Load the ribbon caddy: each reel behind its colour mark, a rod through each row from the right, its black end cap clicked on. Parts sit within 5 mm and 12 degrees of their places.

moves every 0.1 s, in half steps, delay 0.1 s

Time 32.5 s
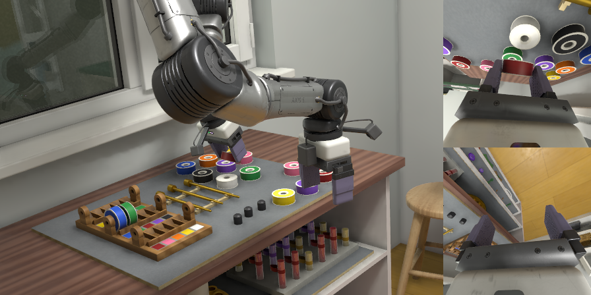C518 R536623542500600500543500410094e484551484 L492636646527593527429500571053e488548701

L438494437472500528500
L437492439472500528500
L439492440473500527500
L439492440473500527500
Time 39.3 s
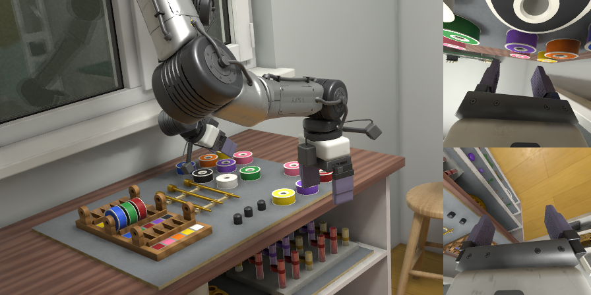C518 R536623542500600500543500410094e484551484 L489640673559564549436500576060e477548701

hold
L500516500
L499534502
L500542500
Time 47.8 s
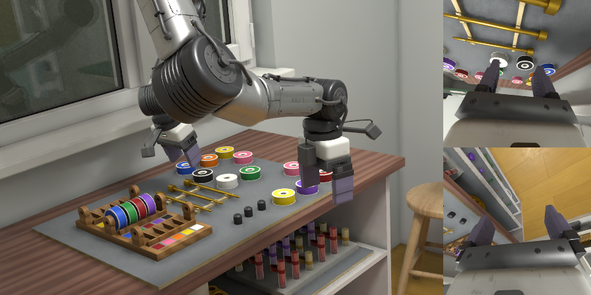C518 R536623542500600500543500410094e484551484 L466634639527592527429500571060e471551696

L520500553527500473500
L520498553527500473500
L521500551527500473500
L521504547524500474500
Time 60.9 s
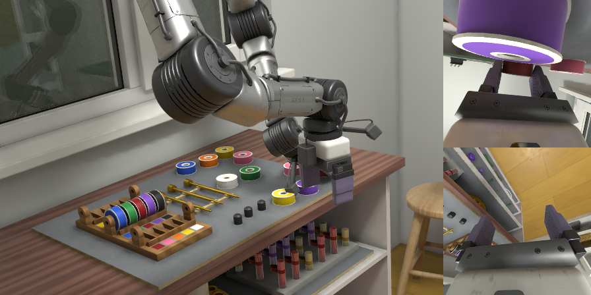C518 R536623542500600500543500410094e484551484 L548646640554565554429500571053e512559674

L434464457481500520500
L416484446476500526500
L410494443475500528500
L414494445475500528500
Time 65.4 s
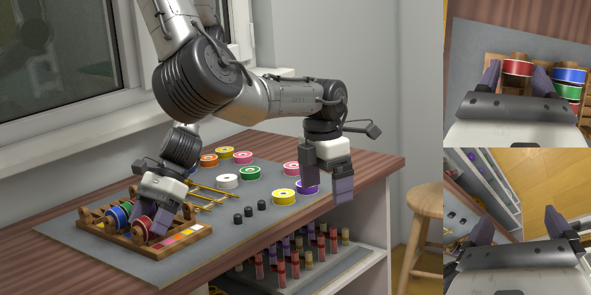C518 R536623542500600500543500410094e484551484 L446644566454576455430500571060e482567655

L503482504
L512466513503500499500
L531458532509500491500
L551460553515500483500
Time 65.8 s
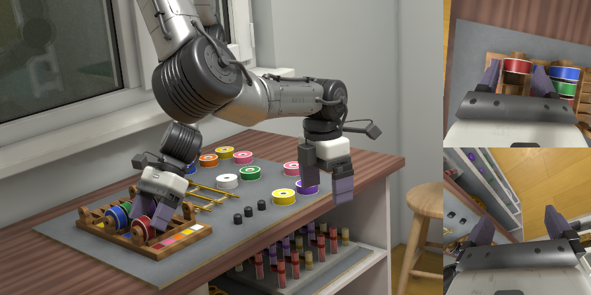C518 R536623542500600500543500410094e484551484 L446640567454577455430500571060e482566658

L566472572521500477500
L574484583524500474500
L572492588527500473500
L569494594528500472500
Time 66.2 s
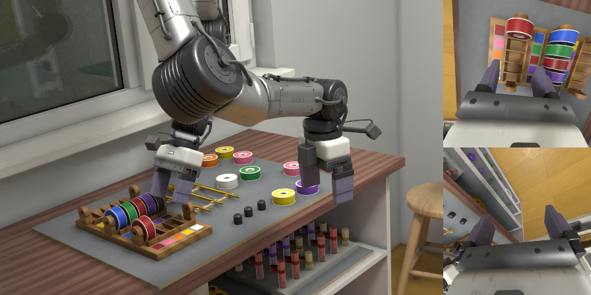C518 R536623542500600500543500410094e484551484 L459634581467588467430500571060e485563672

L562496599528500472500
L555500604528500472500
L546502607529500470500
L541504609529500470500
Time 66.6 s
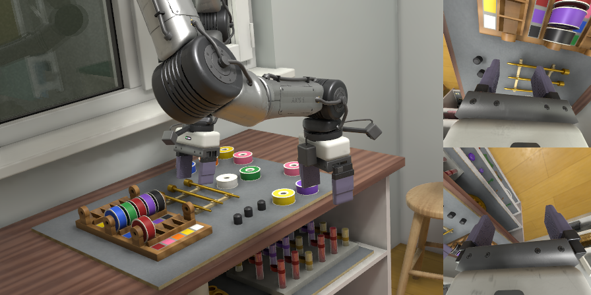C518 R536623542500600500543500410094e484551484 L473633602486598486429500571060e487559684

L538504609528500472500
L538504609528500472500
L537502609528500472500
L537502609528500472500
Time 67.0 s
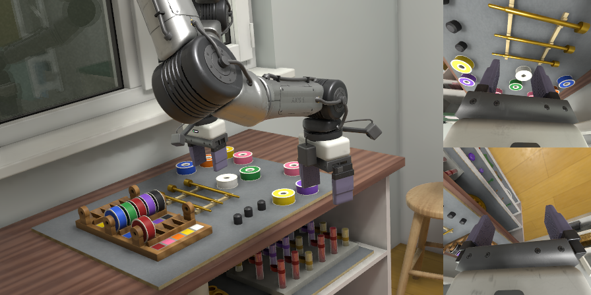C518 R536623542500600500543500410094e484551484 L481633626507599507429500571060e487553695

L537502609528500472500
L538502607528500472500
L536500606528500472500
L535498608528500472500
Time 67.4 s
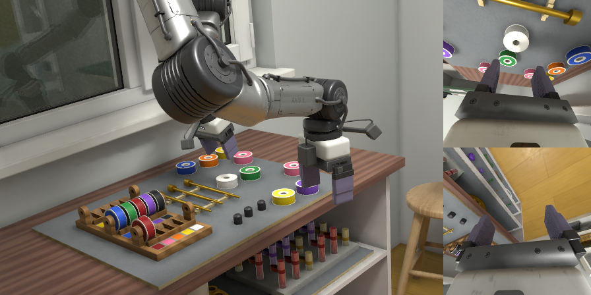C518 R536623542500600500543500410094e484551484 L489634649527592527429500571060e487546704

L537498609528500472500
L537498609528500472500e508482520
L533502602527500473500
L530506592523500476500
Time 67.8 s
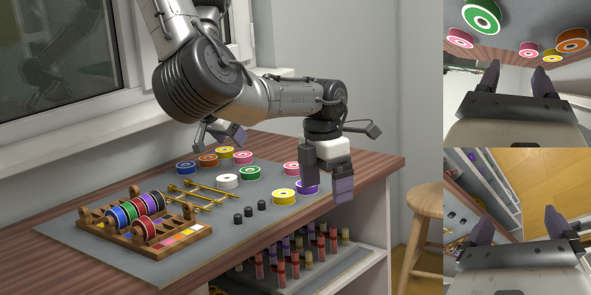C518 R536623542500600500543500410094e484551484 L496633672545577545429500571060e488542709

L520520562515500483500
L510534532509500491500
L504534509
L500522500
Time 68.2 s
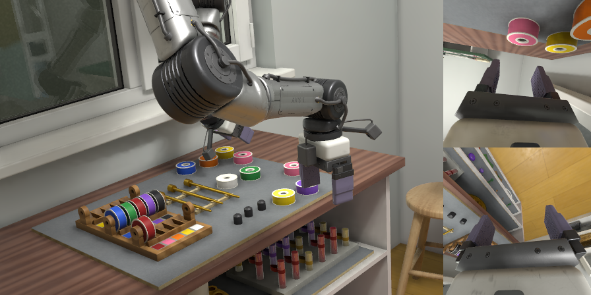C518 R536623542500600500543500410094e484551484 L501637687554564554429500571060e487542709

L499510502
hold
hold
hold
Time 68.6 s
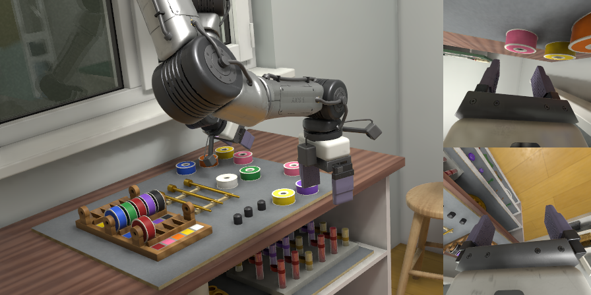C518 R536623542500600500543500410094e484551484 L501641687554564554429500571060e487544707

L500516500
L500534500
L501542498
L501540498
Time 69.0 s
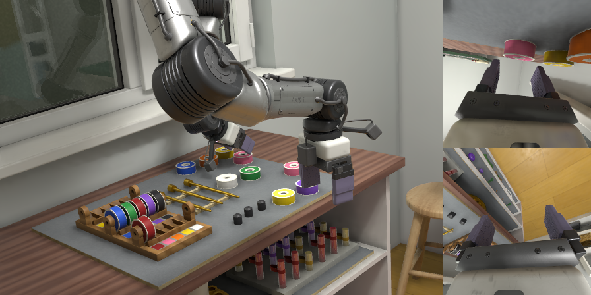C518 R536623542500600500543500410094e484551484 L501645687554564554429500571060e486546705

L500530500
L500518500
L498508499
hold
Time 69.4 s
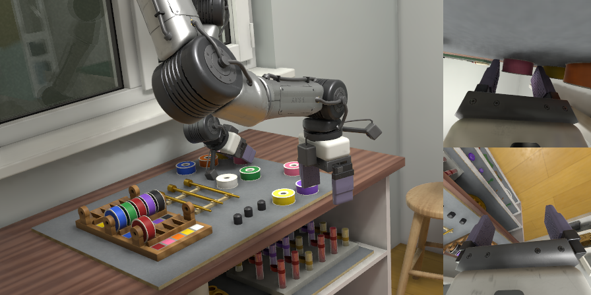C518 R536623542500600500543500410094e484551484 L501651687554564554429500571060e485549700

hold
L500500500500500500489
hold
hold
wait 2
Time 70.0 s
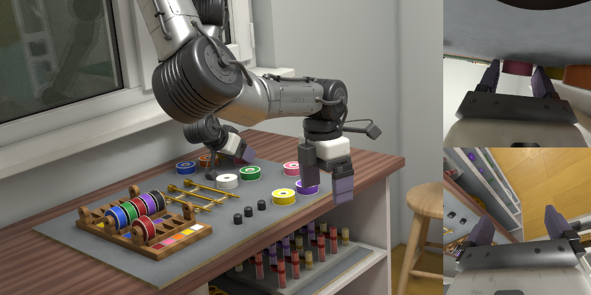C518 R536623542500600500543500410094e484551484 L501651687554564554429500571057e485550700

hold
L500498500
L500482500500500500494
L498464499499500502500
L496444487495500504500
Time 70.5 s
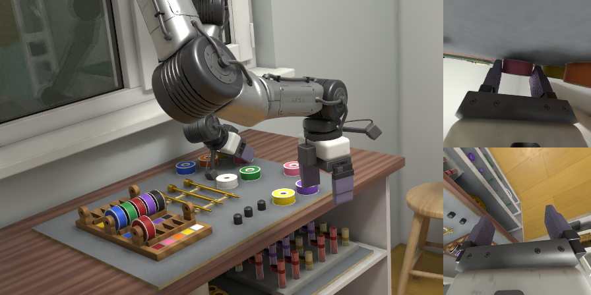C518 R536623542500600500543500410094e484551484 L501649686554564554429500571053e485549701

L489436465491500509500
L477452435483500516500e511480523
L469476412477500522500e508498502
L466490400476500526500
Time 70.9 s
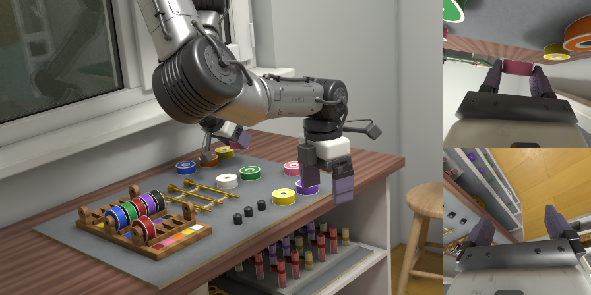C518 R536623542500600500543500410094e484551484 L498638679549572549429500571053e487543708

L463494400475500528500
L463494400472500528500
L464494403473500527500
L466492404473500527500
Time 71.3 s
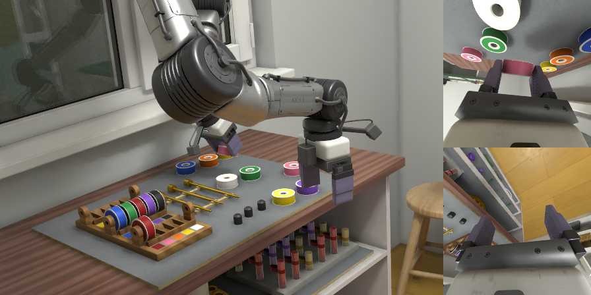C518 R536623542500600500543500410094e484551484 L491636658533588534429500571053e487545706

L464492403473500527500
L466492404473500527500
L464492403473500527500e508522471
L466490404473500527500
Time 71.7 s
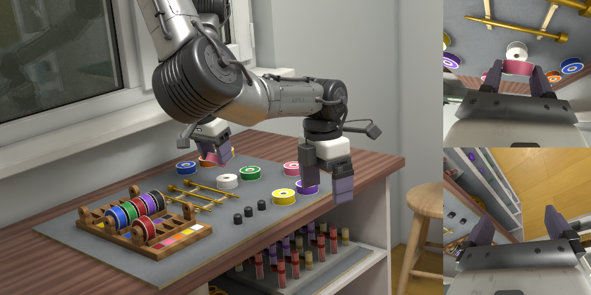C518 R536623542500600500543500410094e484551484 L483634637515598515429500571053e486549700

L466490404475500528500
L464490403474500529500
L465488401473500527500
L464488403473500527500
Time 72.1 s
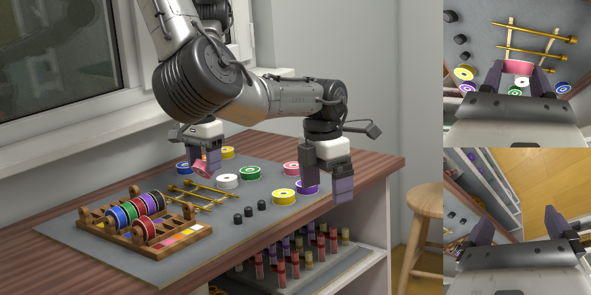C518 R536623542500600500543500410094e484551484 L476632616495600496429500571053e488554693

L460490403473500527500
L457494404473500527500
L452498406475500528500
L445502409474500529500
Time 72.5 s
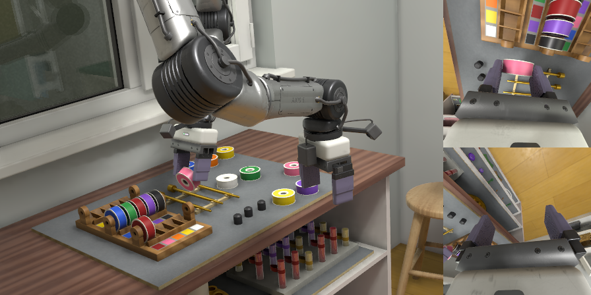C518 R536623542500600500543500410094e484551484 L468630595477594476429500571053e488559683

L443506415473500527500
L443514426475500523500
L448524440481500520500
L462534460489500512500
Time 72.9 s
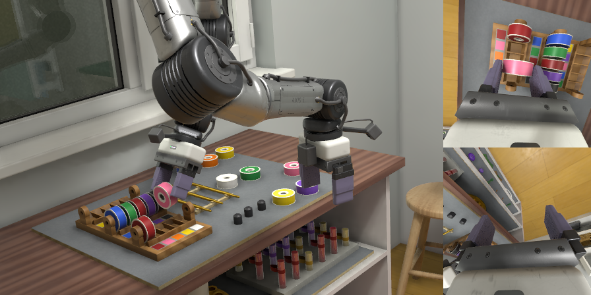C518 R536623542500600500543500410094e484551484 L456632577459582459429500571053e487564671

L480538478495500506500
L491530491
L496520495
hold
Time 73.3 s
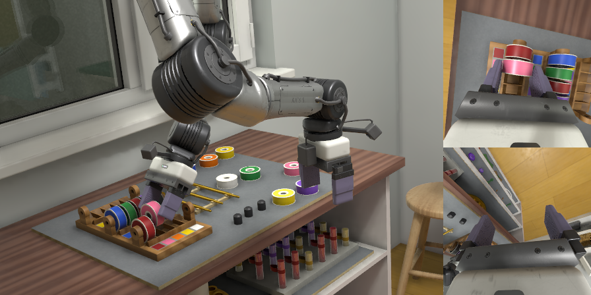C518 R536623542500600500543500410094e484551484 L451639570454577455429500571053e486566662

hold
hold
hold
L500510500
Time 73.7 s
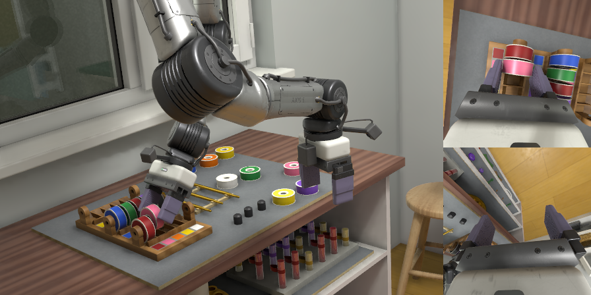C518 R536623542500600500543500410094e484551484 L450640570455577455429500571053e486566662

L502518501
L500520500
L500516500
L500508500
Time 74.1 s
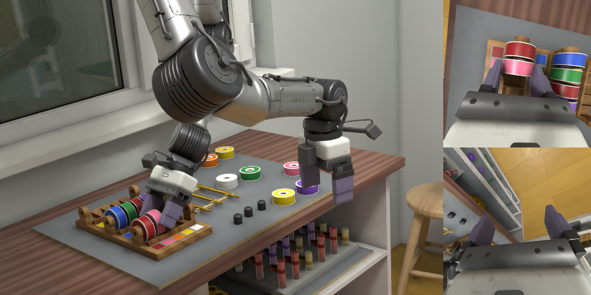C518 R536623542500600500543500410094e484551484 L450643570455577455429500571053e486566660

hold
L499500502
hold
hold
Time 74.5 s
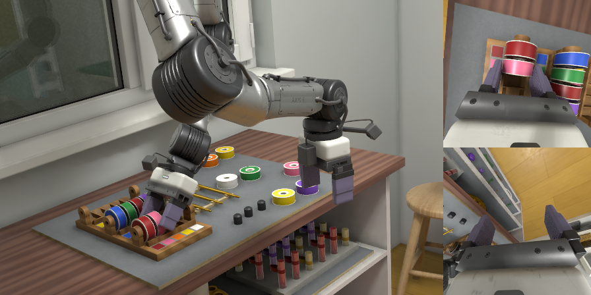C518 R536623542500600500543500410094e484551484 L450644570455577455429500571053e486566659

hold
L500500500500500500510
L500500500500500500507
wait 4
L504490502
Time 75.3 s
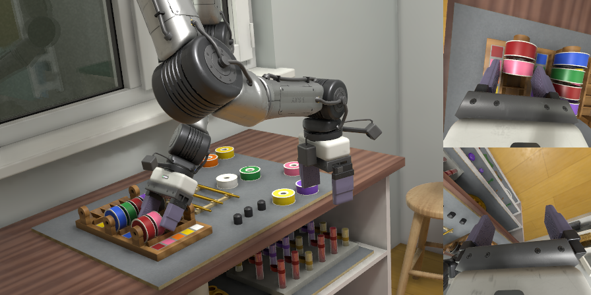C518 R536623542500600500543500410094e484551484 L450644570455577455429500571060e486566660

L506474505
L519462521505500496500
L538456544513500488500
L555462564520498483500
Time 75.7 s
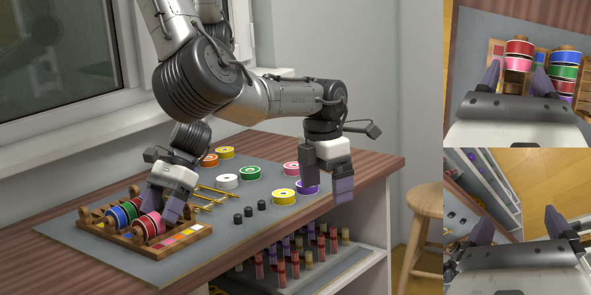C518 R536623542500600500543500410094e484551484 L452639572455578456429500571060e487565664

L562478577525496477500
L557490583529496474500
L549494588531496475500
L542496593531496475500
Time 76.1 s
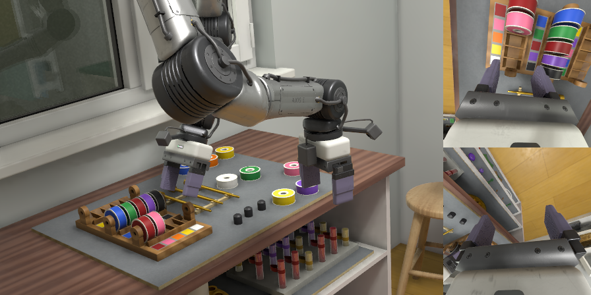C518 R536623542500600500543500410094e484551484 L464633588469590470428498569060e488562677

L533498598530498473500
L521502603530498473500
L513504606532496473500
L511504607531496475500
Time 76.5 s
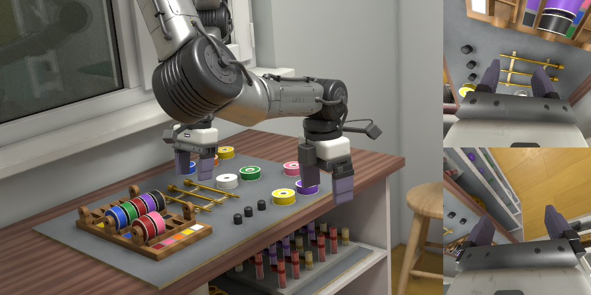C518 R536623542500600500543500410094e484551484 L471633609488599490426497567060e486557688

L510504604531496475500
L509504606532498473500
L508502603532498473500
L508502603529496474500
